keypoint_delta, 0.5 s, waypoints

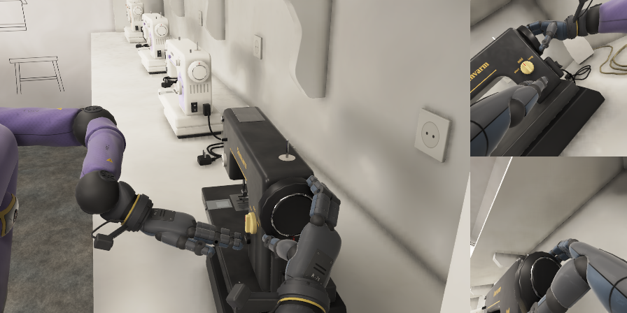R 82 333 578, -20 -1 98, 66 -74 12, 83, tips 17 -12 103, 26 93 106, 7 93 106. L -74 479 659, 35 94 0, -94 35 0, 27, tips 52 -88 63, 26 -131 84, 7 -131 84. Camera 585, 0 39 92, 100 1 0

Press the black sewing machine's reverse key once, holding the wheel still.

R500499503504496500494508499t499516502i500481502m500489502 L509500503496502499505498499t499500500i500500500m500500500
